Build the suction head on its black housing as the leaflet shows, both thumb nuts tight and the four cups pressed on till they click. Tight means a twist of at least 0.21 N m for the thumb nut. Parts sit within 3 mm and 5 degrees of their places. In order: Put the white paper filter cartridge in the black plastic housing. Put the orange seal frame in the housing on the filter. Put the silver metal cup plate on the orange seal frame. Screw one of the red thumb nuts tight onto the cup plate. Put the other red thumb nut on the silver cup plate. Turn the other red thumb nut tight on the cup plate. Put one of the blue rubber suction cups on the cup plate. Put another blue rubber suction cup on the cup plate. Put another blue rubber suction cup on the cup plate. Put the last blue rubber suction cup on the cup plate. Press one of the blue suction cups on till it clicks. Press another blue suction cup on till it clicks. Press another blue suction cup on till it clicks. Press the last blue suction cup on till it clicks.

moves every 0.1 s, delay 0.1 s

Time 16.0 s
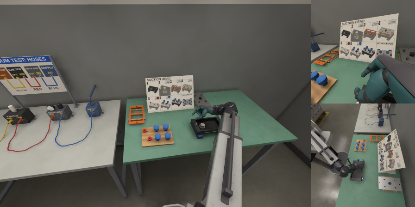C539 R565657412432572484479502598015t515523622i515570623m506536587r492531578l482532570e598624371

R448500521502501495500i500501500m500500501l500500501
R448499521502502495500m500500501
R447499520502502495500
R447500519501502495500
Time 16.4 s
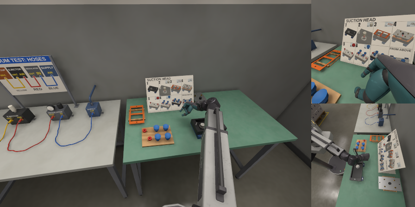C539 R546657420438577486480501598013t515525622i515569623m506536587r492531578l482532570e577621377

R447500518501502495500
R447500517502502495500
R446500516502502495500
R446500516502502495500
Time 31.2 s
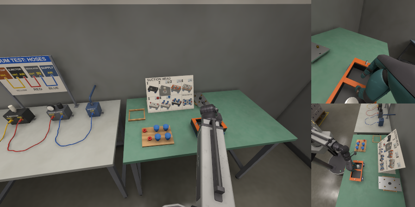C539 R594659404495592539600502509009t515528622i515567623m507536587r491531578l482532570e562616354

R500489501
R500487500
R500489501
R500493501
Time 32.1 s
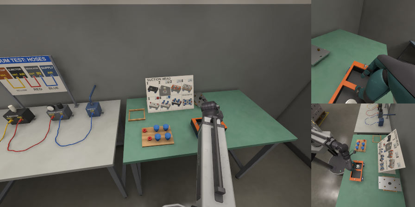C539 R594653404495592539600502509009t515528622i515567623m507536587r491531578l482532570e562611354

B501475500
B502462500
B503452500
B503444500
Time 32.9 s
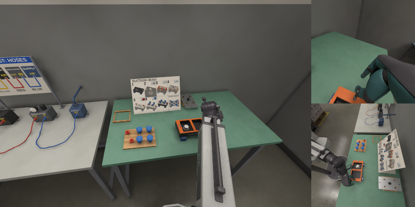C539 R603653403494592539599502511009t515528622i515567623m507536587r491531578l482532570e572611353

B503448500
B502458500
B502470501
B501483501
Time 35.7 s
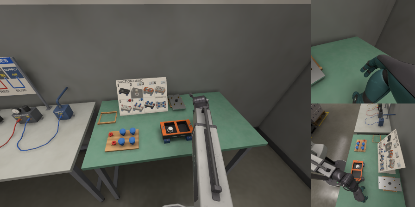C539 R581663430484594531588499547049t515514622i524582623m506575623r491531578l482532570e561619374

R476510545499482499500t500507500i500495500
R475509545500482499500t500496500i500499500
R475509546500482499500t501507498i500494499m500493498r500499498l501500499
R476509546499482499500t500500499i500499500m500499500r500500499l500500501
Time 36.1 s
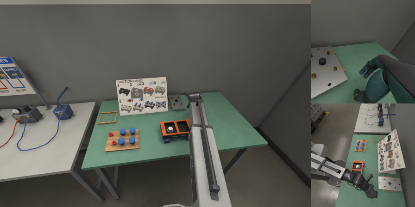C539 R570667449479595524573498568039t515520622i524575623m506573623r491531578l482532570e559622391

R476509545499482499500t500501500i500498500
R475509544499482499500t500500501i500501501m500502501
R477509541500484499500t501516497i499493499m500493498r500499497l501500498
R481507536500486499500t500501500i500499500m500501500r499500500l501500500
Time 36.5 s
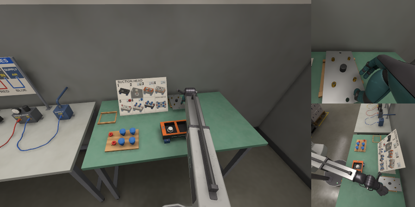C539 R561671465477596517555499583036t515521621i524572623m506571623r491531578l481532570e557625409

R486505527500489500500t499498501i500501500r500500501
R490503519500493500500
R495501510500496500500
R498500503l500501501
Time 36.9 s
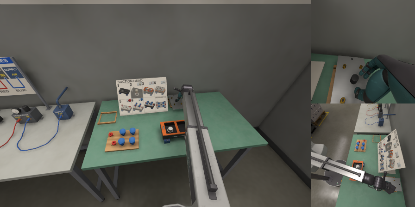C539 R554673479475596511539499592032t515524622i523571623m506571622r491531578l482532570e556627422

hold
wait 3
R501500500
hold
hold
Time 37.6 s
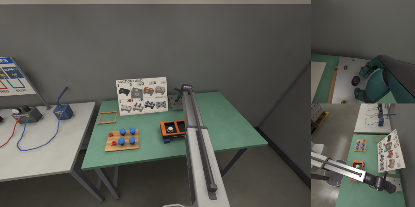C539 R553674480475596511537499593034t515523622i523572623m506572623r492531579l481532571e556627423

hold
R498503505
R497506510501501500500
R497511510
R498514507
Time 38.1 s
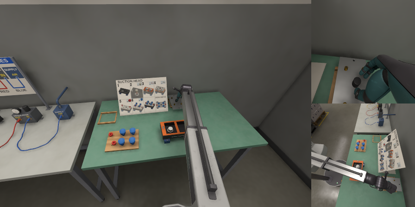C539 R552675482475596511537499593034t515523622i523572623m506572623r492531579l481532571e555628425

R499514503
R500511501
hold
hold
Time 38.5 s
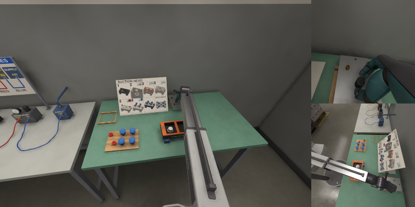C539 R551680484475596512538499593034t515523622i523572623m506572623r492531579l481532571e554633426

R500501500t500503500i500499500m500499500
Rt500506500i500496500m500496500
Rt500506500i500495500
Rt500505500i500495500m500496500
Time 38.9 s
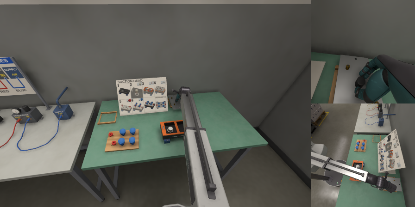C539 R551681484475596512538498593028t515527622i523569623m506570623r492531579l481532571e554633426

Rt500500499i500495500m500496500
Ri500495500m500496501
Ri500495499m500496500
Ri500495499m500495500
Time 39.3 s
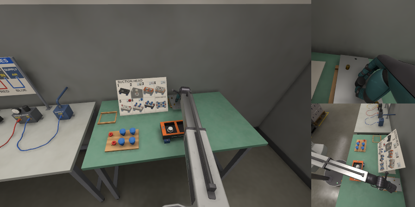C539 R551680484475596512538498593023t515527622i523563623m506566623r492531579l481532571e554633426

Rm500494499
Ri500503500m500495500
Rm500496500
Rm500496500
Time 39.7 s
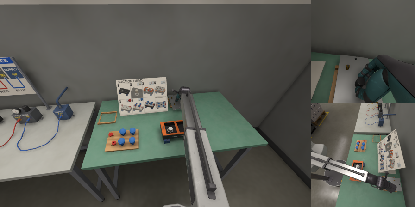C539 R551681484475596512538498593020t515526622i524563622m507561623r492531579l481532571e554633426

Rt501509498i499497499m499496498r500500498l501500499
Rt502519494i499491498m499492496r500499496l501499496
Rt503526490i498487497m499488494l502499496
Rr500499496l502499496
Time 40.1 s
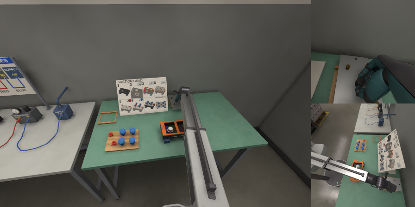C539 R551681484475596512538498593017t515529621i523562622m506560622r492531577l482532569e554633426

Rt503524491m499488494r500499496l502500496
R501500500r500499496l501499496
R501499500i499489497r500499496l501499496
R500496501t502520493i499490498m500490496r500499496l501499496
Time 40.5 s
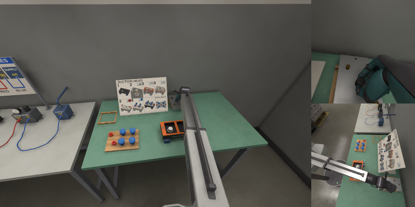C539 R552681484475596512538498593015t515530621i523561622m506559622r492530572l483531563e554633426

R500493501t502516495i499492498m500492497r500499496
R500490501t502517494r500499496l500500498
R501489500t502520492i498490497m499490495r500499496l500500498
Rt503523491i498490497m499489495r500500496l500501499
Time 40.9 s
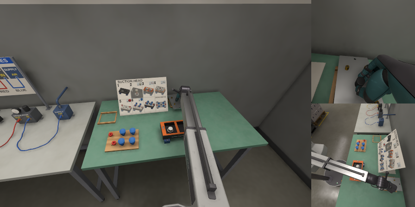C540 R551679484475596512538499593016t515529622i523561623m506559622r492528568l484530559e554632426

R501494499t503524490i498488496m500488494l500501499
Rt503525490i498486496m500486494r500500497
Rr500500497
hold
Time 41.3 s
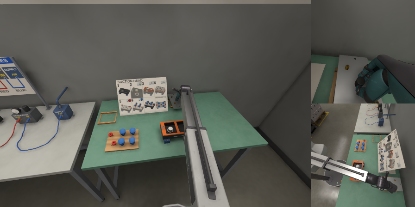C540 R552677484475596512538498593015t514530622i523561622m506559622r492528565l483531557e554630426

hold
R502490496500502500500
R504483490500504500500i499488496m500488494
R507478479500508500500
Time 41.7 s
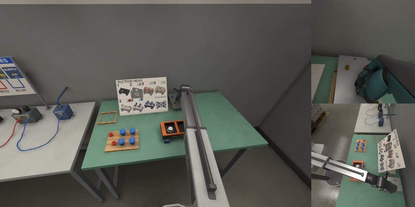C540 R552675483476596512540498592015t514529622i523561622m506558623r492528564l483531557e554629425

R510477471500512500500
R512475464500515500500
R513476460499516500500
R511477458499517500500
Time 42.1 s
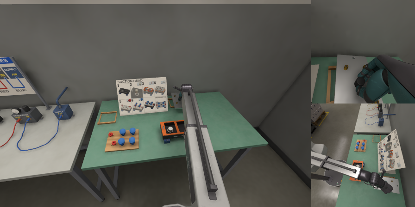C540 R556666470478596517555498583015t514529622i525560622m507559623r492528564l483531557e553622414

R509479456499517500500t504524491
R505483454499517500500
R501486454499517500500
R496490453499518500500
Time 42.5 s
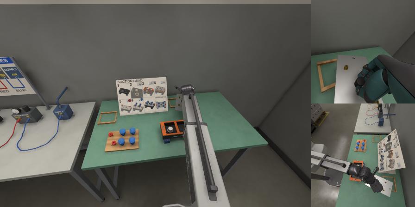C539 R559659452482596521574499567015t514529622i525560622m507558623r492528564l483531557e549615397

R493493453499518500500
R491494455499518500500
R490495459499517499500
R489496463499517499500
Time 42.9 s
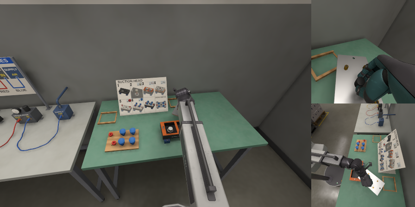C539 R557656432488596525589499545015t514529622i525560622m507558623r492528564l483531557e540613380

R488496466499518500500t505524491i497488497m499488495
R487496469499518500500
R487495471498517500500
R487495473498517500500
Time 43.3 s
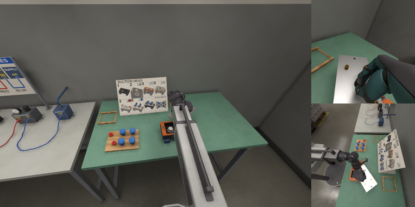C539 R551655418495596528598499521015t515529622i524560622m507558623r492528564l483531557e531612371

R487495475499518500500
R487495476499518500500t503525490
R487495477499517500500
R487496478499516500500
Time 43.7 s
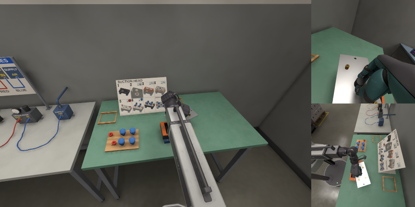C539 R546653407502596527600499496015t516529622i524560622m507558623r492528564l483531557e522610367

R487497479499516500500
R488497481499515500500
R490497482499514500500
R490498484499512500500
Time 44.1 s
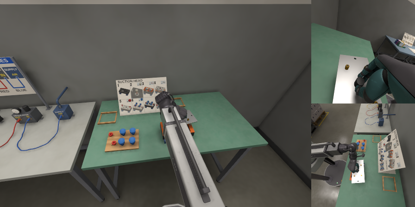C539 R541653399508596526596499473015t516529622i524560622m507558623r492528564l483531557e515610365

R491500486499511500500
R494504490499508501500
R497507494499505501500
hold
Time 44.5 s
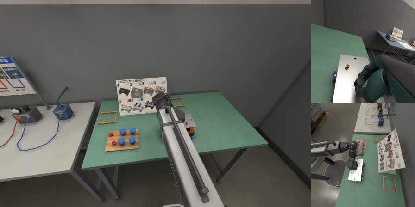C539 R538654393511596524592499460015t516529622i524560622m507558623r492528564l483531557e512610365

R500500500
hold
hold
R501502500
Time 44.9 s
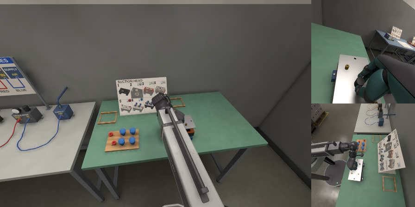C539 R538655393511596524591499459015t515529622i524560622m507558623r492528564l483531557e511611365

R501505499500499501500
R502506499
R502505500499499501500
R501503500
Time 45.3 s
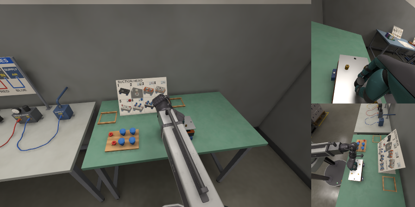C539 R538658393510597524592500460015t515529622i524560622m507558623r492528564l483531557e512613364

hold
hold
hold
R501498501501499500500
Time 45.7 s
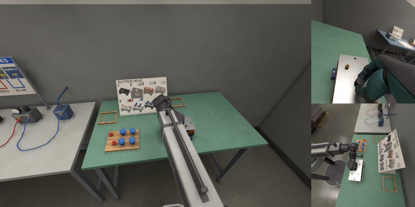C539 R538659392510597523592500461015t515529622i524560622m507558623r492528564l483531557e512614364

hold
R501499501
R500501500
R500503500
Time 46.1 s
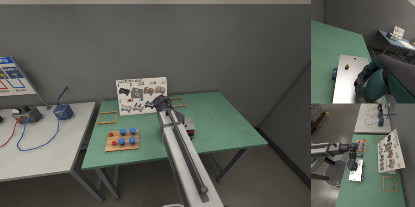C539 R538659393510597524592500461015t515529622i524560622m507558623r492528564l483531557e512614364

R501504500
R501502500
hold
hold
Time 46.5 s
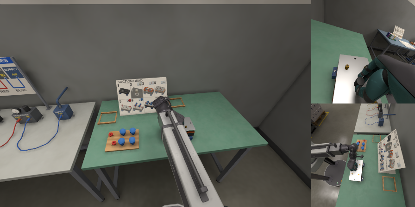C539 R538661393510597524592500461015t515529622i524560622m507558623r492528564l483531557e512616364

R501502501
R501505501
R500507500
R500507500
R501506500t502526490i498489497m499490495
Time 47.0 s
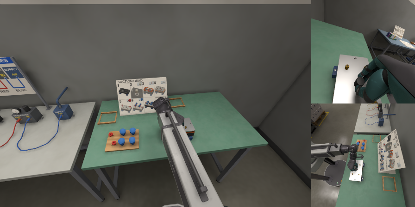C539 R538663393510597524592500461015t515529622i524560622m507558623r492528564l483531557e512618364

R501504500
hold
hold
R501498500
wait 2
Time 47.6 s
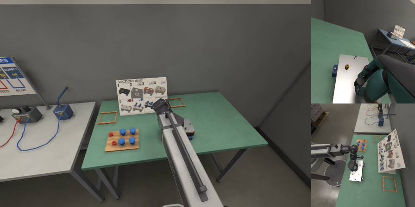C539 R538665393510597524592500461015t515529622i524560622m507558623r492528564l483531557e512619364

hold
R501500501t501516494i499493498m499494497
Rt500503500i500499500m500499500r500500499
Rt500499500i500501500m500501500r500500499
Rr499500500
Rt500500499i500501500m500501499r499500500
Rt500500499i500501500r500500499
Rt500497499i500504500m500504500r500500499
Rt500495499i500508500m500511500r500501504l500500502
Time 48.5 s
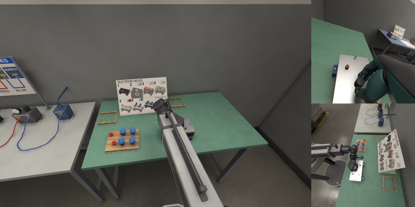C539 R538665393510597524592500461020t515526622i524562623m507560622r492528565l483531557e512619364

Rt500496500r500501506l500500509
Rt500500501m499506500l500500506
Rt500503500r499502508l500501508
R500501501t500503500l500501506
